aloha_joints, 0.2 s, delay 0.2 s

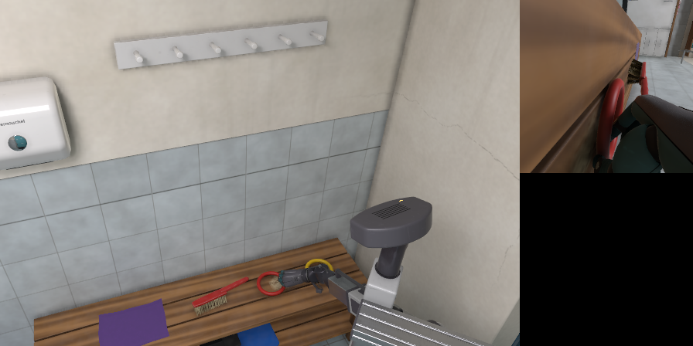R joints -50 65 130 -106 42 19, 410 611 14, 48 64 -60, -80 60 0, 0, tips 14 35 122, 16 64 122, 7 33 82, -8 30 74, -17 31 65. Torso joints 351. Camera -967 182 1750, 73 30 -61, 41 -91 3
[-0.867, 1.142, 0.130, -1.854, 0.727, 0.333, 0.00, 0.014, 0.035, 0.122, 0.016, 0.064, 0.122, 0.007, 0.033, 0.082, -0.008, 0.030, 0.074, -0.017, 0.031, 0.065, 0.351]

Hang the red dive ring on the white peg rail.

[-0.868, 1.205, 0.114, -1.919, 0.746, 0.422, 0.00, 0.016, 0.047, 0.118, 0.017, 0.050, 0.120, 0.007, 0.031, 0.075, -0.008, 0.028, 0.068, -0.016, 0.031, 0.058, 0.351]
